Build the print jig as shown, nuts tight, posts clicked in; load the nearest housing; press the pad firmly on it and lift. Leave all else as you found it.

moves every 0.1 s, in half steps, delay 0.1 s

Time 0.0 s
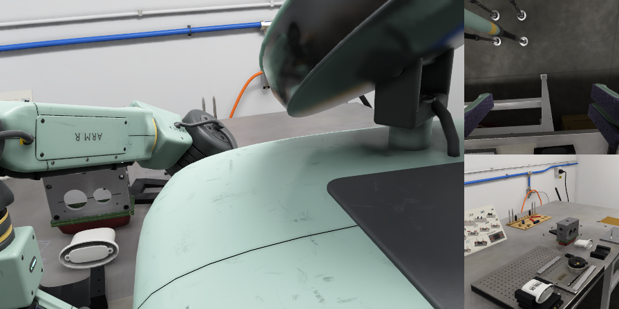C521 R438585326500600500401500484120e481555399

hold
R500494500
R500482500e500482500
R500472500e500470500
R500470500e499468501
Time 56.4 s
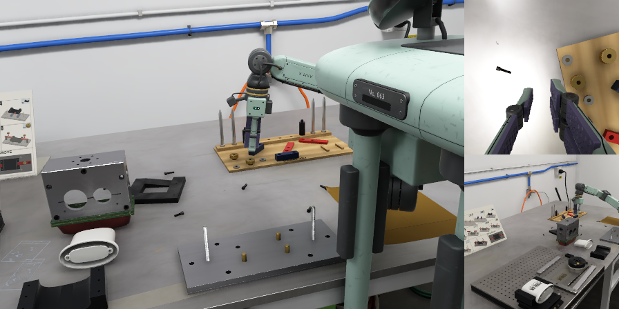C521 R509605549486599500505501600024e600575532

R513500638503536500500
R512500639503534500500
R513500641504534499500
R512504639504536499500
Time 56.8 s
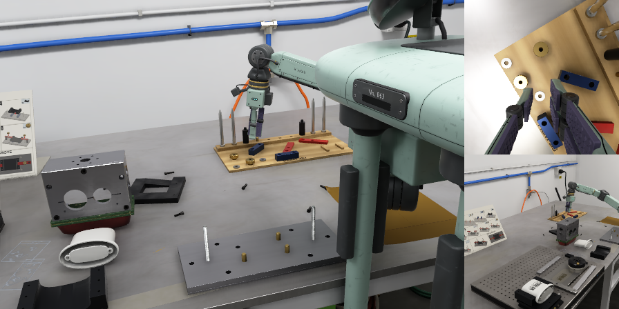C521 R512605577486599503530501595024e594574533

R510510628503532500500
R510518617503526500500
R509530591504516499500
R505538565
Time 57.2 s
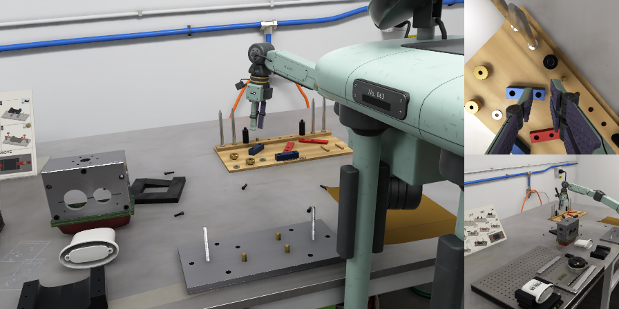C521 R515606604488599505550502587024e578573535

R499528535
hold
hold
R499500499
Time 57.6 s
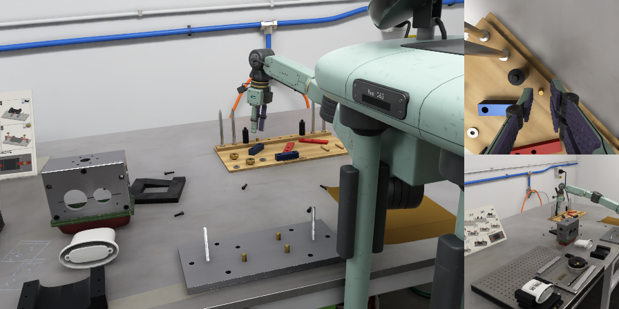C521 R516612613488599507553501585024e570576536

hold
hold
hold
hold
R499530501
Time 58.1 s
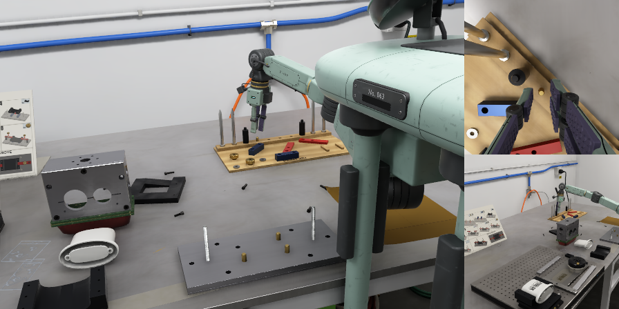C521 R515612613488599508553500585024e571576536

R497554503
R499548501
R500518500
hold
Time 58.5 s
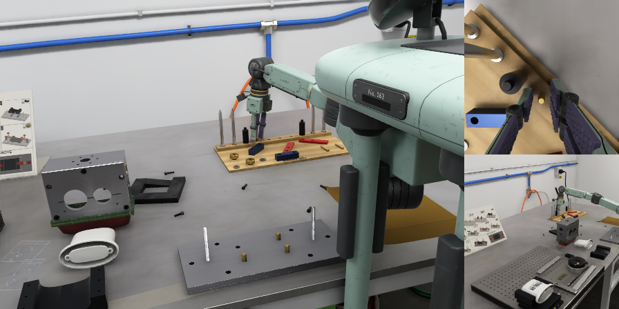C521 R515620613488599507553500585024e573579537

hold
R500502500500500500476
hold
R500500500
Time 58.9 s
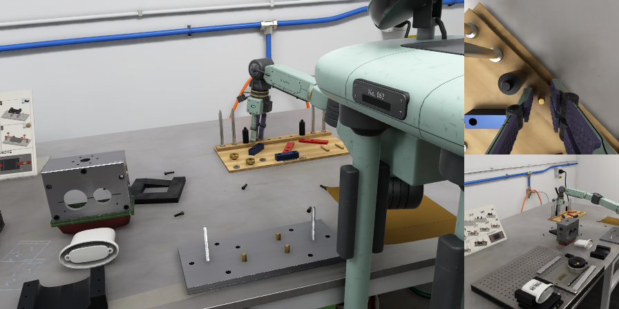C521 R515620613488599508553500585022e574580537

hold
hold
hold
hold
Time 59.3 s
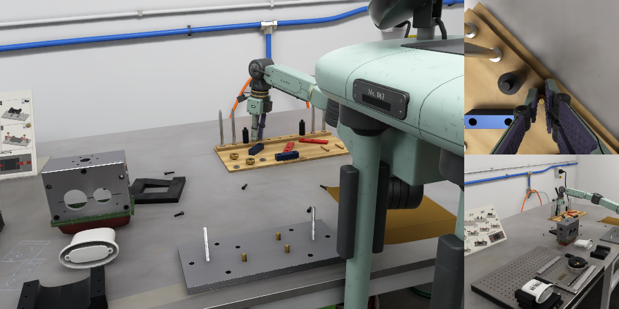C521 R515620613488599508553500585009e574580537

hold
hold
hold
R500478500
R499456496
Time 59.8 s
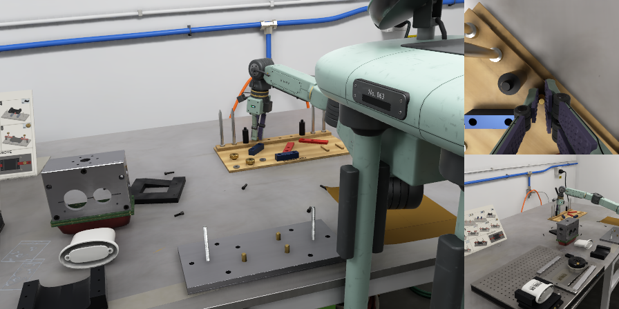C521 R515620613488599508553500585009e574580537

R496440471500496500500
R493438444500492500500
R491442414500488500500
R488450393497484500500e563484492
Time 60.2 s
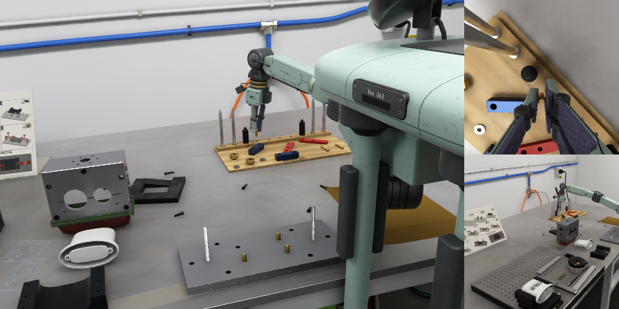C521 R514609607488599508550499586009e576574535

R484454380497482500500e559488491
R483458376497482500500
R484470374497482500500
R485484372497482500500
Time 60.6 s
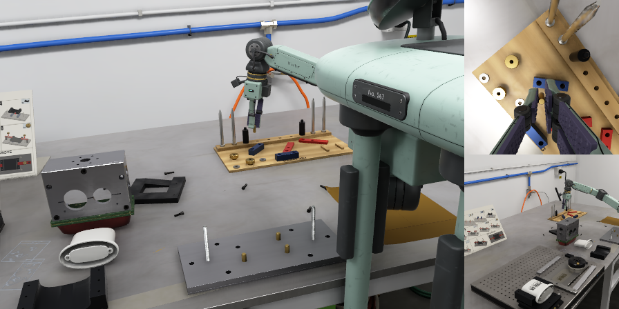C521 R511599584487599507540499592009e589571533

R485494372497482500500
R483498373497482500500
R482500369497482500500
R483500370497482500500
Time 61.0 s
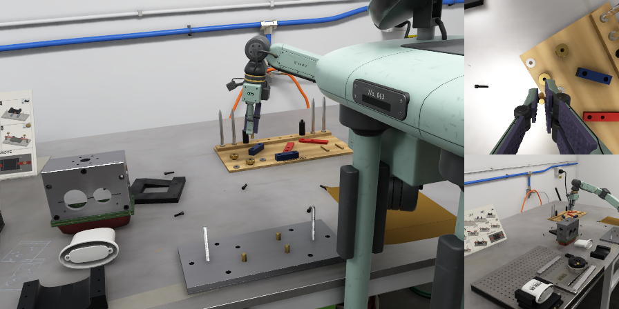C521 R508597558487599506528498596009e597569531

R483500373497482500500
R482500369497482500500e489496502
R482500371497484500500
R482500369497482500500
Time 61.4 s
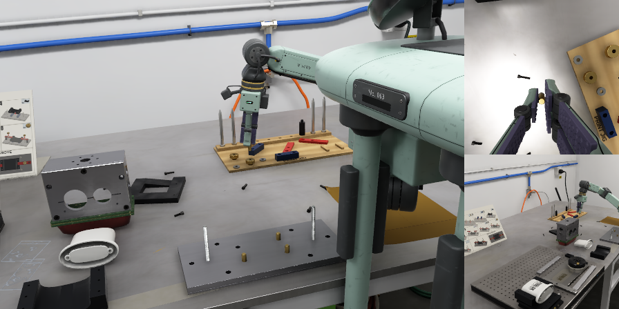C521 R504597531486599504516498599009e598568530

R482504371497484500500
R482508371497486500500
R483516373497490500500
R485522372e443480500
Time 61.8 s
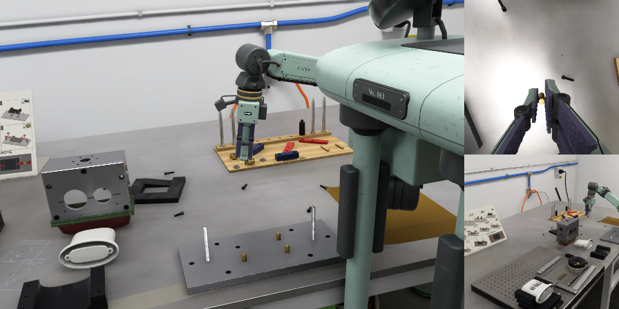C521 R501598504486599502505499600009e591563530

R483526373e422500508
R482528374e409502506
R482532374e392508502
R483532373e377510494
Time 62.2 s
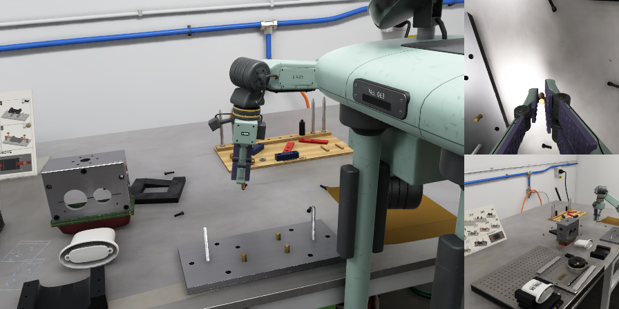C521 R497603478486599501503499600009e576561531

R483530373e369508483
R483530379e366514473
R486538392e383510465
R488540417e410514468
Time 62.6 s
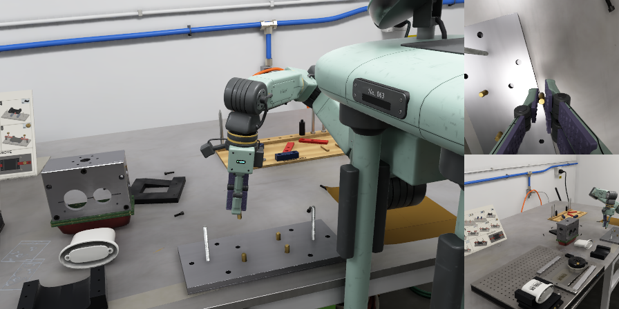C521 R494610452487599501503499600009e549562527

R494528452e444514480
R498510483e479512495
hold
hold
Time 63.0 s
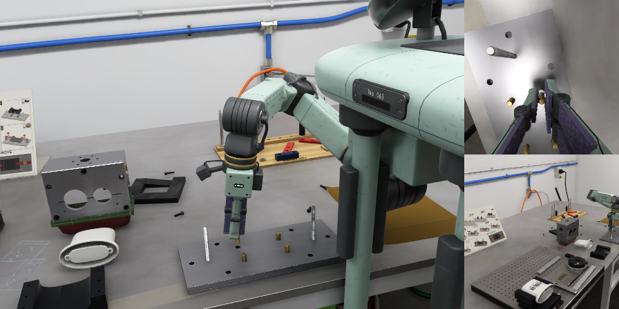C521 R492615441486599501503499600009e536564523

R500506500
R501512501
R501514501
R499510501
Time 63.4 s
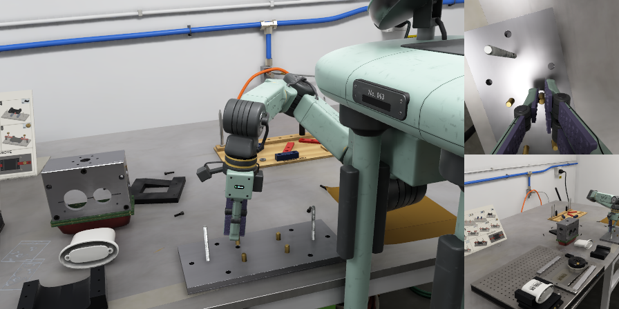C521 R492616441486599501503500600009e537565523

R497506500
hold
R500502497
R503502497
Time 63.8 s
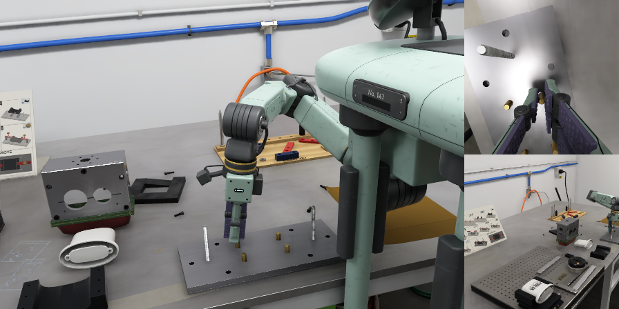C521 R492618441486599500503500600009e536565523

R504502502
hold
R498502504
hold
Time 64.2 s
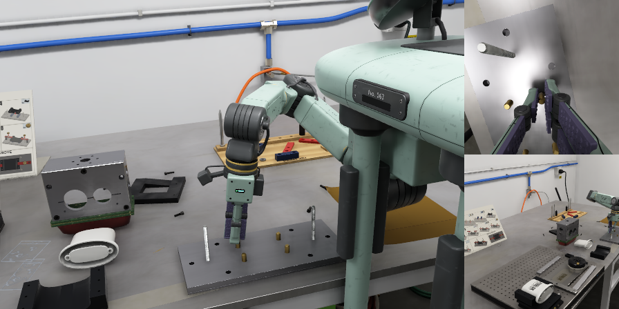C521 R493618441486599500503500600009e537566523

R499510501
R500516500
hold
hold
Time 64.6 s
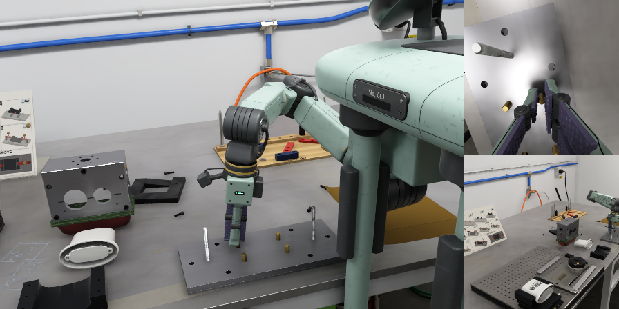C521 R492620441486599500503500600009e536566523

R500500500
hold
R500500500500500500515
hold
hold
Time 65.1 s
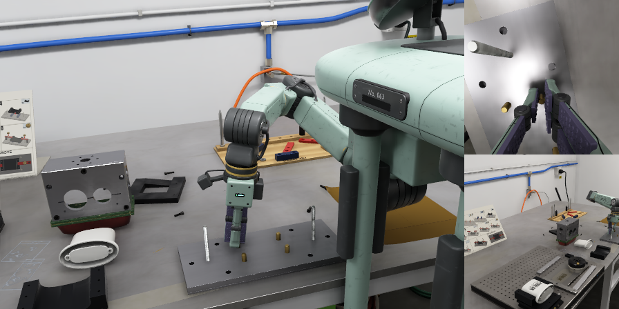C521 R492620441486599500503500600009e536566523

hold
hold
hold
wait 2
R500488500
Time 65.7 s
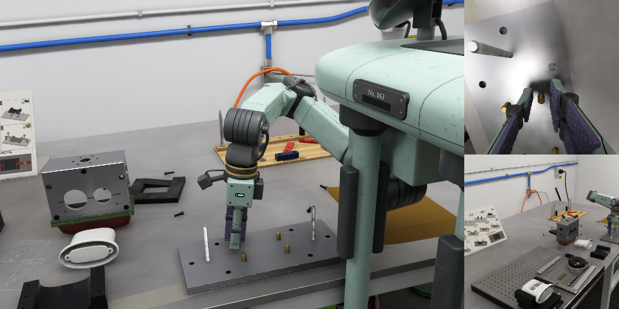C521 R492620441486599500503500600024e536566523

R501474507500500500510
R506466540501492501500
R510464577500484503500e570536545
R514470606498478504500e593562556
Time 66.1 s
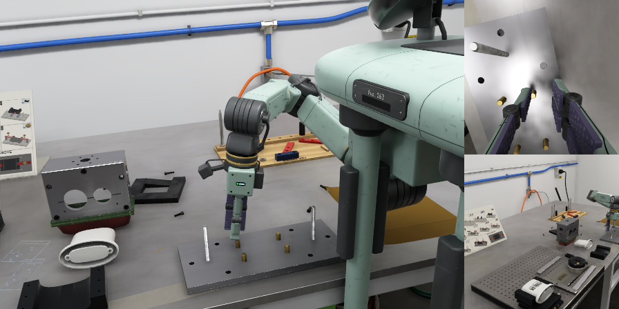C521 R493615446485599500499499600033e540566525

R516476620500476506500e610564552
R520484627501474504500e628544538
R520490627501474504500e637526525
R518496629500474506500e628528512
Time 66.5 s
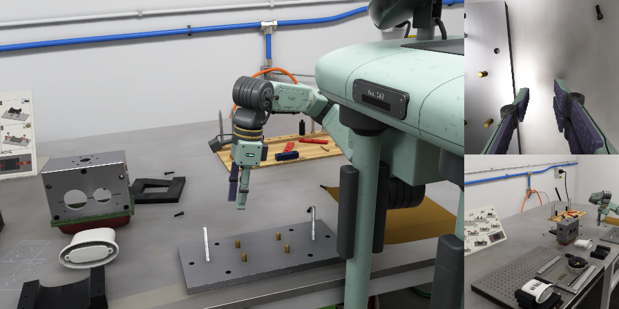C521 R497610471482598496481500598034e563578535

R518500629498474504500e615530502
R517500630500474503500e598524496
R518500631501474504500e587514489
R517500627500474506500e573514489
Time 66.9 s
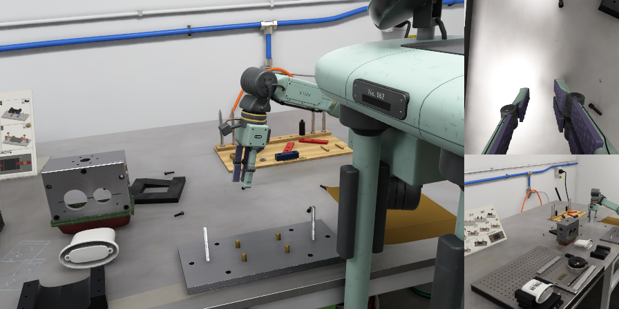C521 R500610498480598491463501593034e588584537

R518500631500474506500e554514489
R518500629498474504500e542502490
R517500627498474504500e527494492
R518500629498474504500e517484492
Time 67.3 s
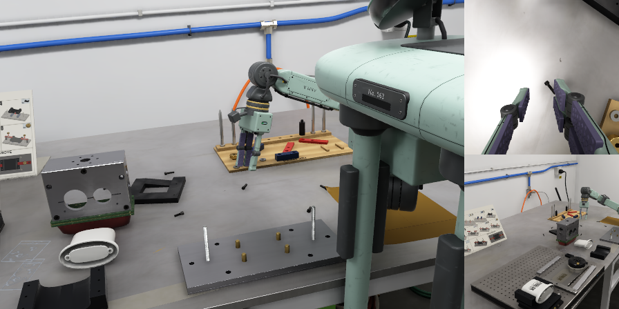C521 R504610525479597485446501584034e600587534

R517502627500474503500e500482497
R518500631500474503500e490472498
R515500628498474504500e471474504
R517500630498474504500e463470504
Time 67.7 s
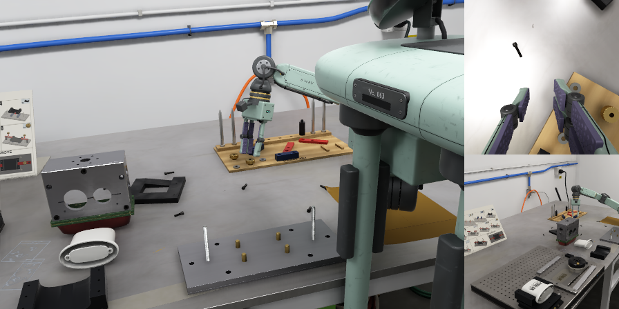C521 R509610552479595479431501573034e601583534

R515502628498474504500e446464505
R516500626500474503500e427464506
R514500621500476503500
R511512600501482501500
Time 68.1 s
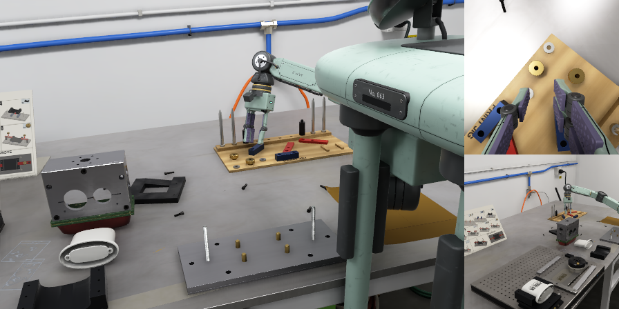C521 R513610578481594472419501558034e590577535

R507528580501488501500
R503526548
hold
hold
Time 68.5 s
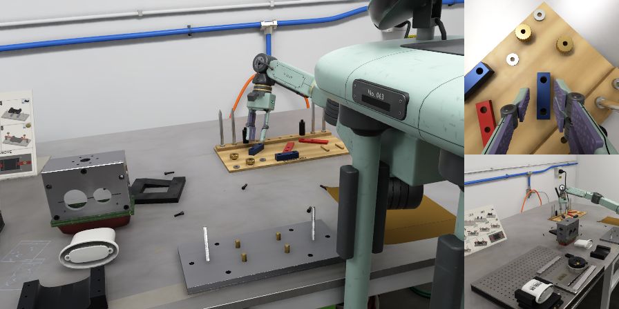C521 R515614592482594470415500553034e573578536

hold
hold
hold
hold
R497500500
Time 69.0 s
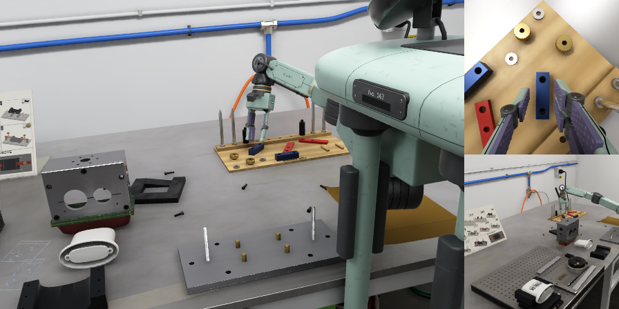C521 R514614592482594471415500553034e573578536

hold
hold
hold
R501526501
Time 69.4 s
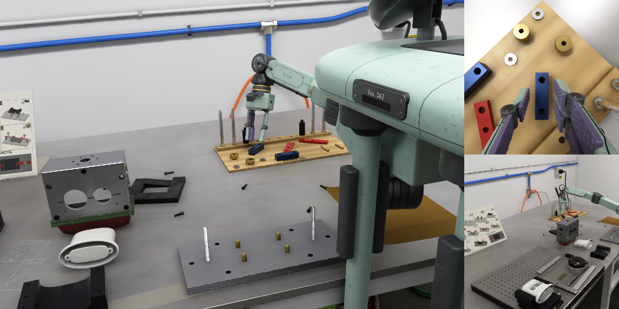C521 R514614592482594471415500553034e573578536

R501550501
R500546503
R500518503
R500502500
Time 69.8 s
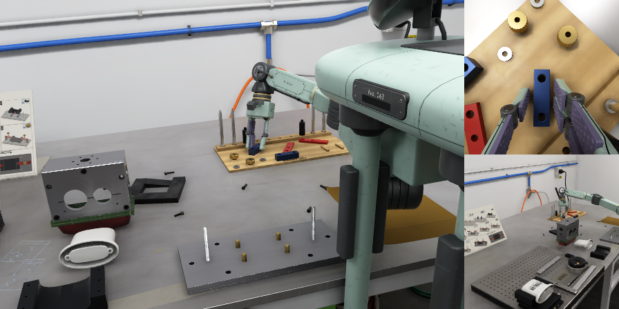C521 R514622593482594471415500552034e575582537

hold
hold
R500500500500500500478
hold
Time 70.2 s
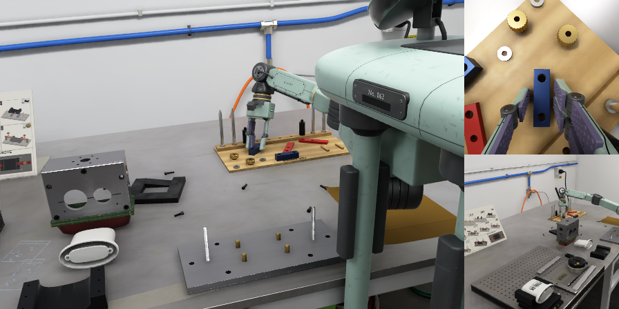C521 R514622592482594471415500553034e575582537

hold
hold
hold
hold
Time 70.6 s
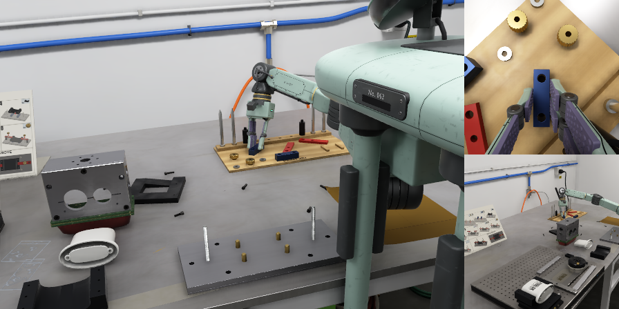C521 R514622592482594471415500553022e575582537

hold
hold
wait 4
R501498501
hold
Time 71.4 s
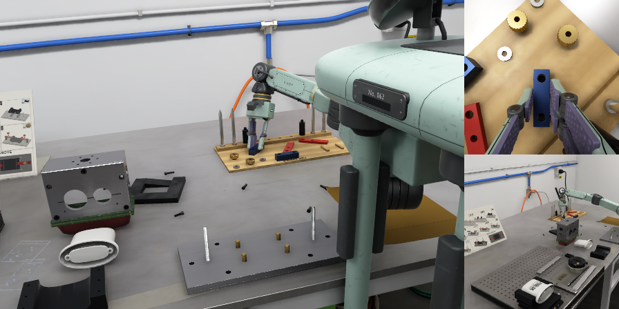C521 R514622592482594471415500553022e575582537

hold
hold
R501482499
R502468493
R502462463500494500500
